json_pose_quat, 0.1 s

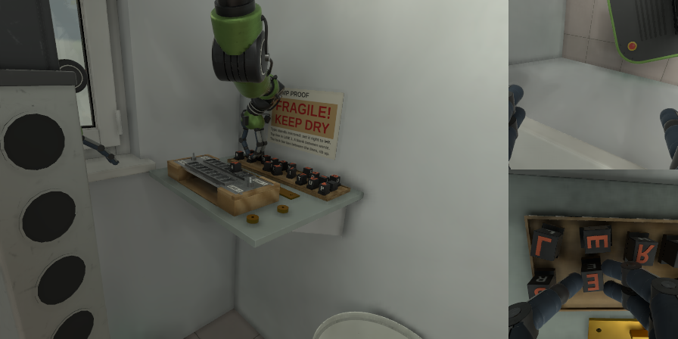R 607 -68 43, -1 -4 -100, -29 -96 4, 17, tips 0 -18 146, 12 16 147, -12 16 147. L 154 193 52, 32 -11 -94, -88 32 -34, 126, tips 0 75 145, 12 -74 147, -12 -74 147. Base. Camera -312 -472 309, 87 37 -31, 41 -91 4
{"right": {"position": [0.607, -0.068, 0.043], "rotation": [0.019, 0.989, -0.145, -0.003], "gripper": 0.017, "thumb": [0.000, -0.018, 0.146], "index": [0.012, 0.016, 0.147], "middle": [-0.012, 0.016, 0.147]}, "left": {"position": [0.154, 0.193, 0.052], "rotation": [0.101, -0.564, 0.807, -0.141], "gripper": 0.126, "thumb": [0.000, 0.075, 0.145], "index": [0.012, -0.074, 0.147], "middle": [-0.012, -0.074, 0.147]}, "base": [0.000, 0.000, 0.000]}

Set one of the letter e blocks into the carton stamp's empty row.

{"right": {"position": [0.607, -0.068, 0.063], "gripper": 0.002, "thumb": [0.000, -0.013, 0.144], "index": [0.012, 0.013, 0.145], "middle": [-0.012, 0.013, 0.145]}}
